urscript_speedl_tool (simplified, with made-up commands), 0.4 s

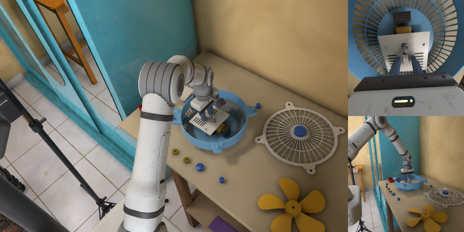R -33 1038 806, 0 100 1, -68 1 -73, 30. Camera 1095, -12 78 61, 99 16 0

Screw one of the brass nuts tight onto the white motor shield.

speedl(in_tool([0.002, 0.007, -0.125, 0.00, 0.00, -0.04]), a=5)
rq_move(170)
